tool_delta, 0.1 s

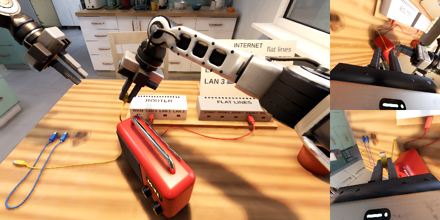R -116 270 375, -55 83 -6, 82 55 12, 14. L -249 218 401, 61 79 -9, 79 -60 10, 22. Base. Camera 1224, 0 65 76, 100 0 0

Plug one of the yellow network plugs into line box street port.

R497542462467500510486 L500500497500500500500 B500500500
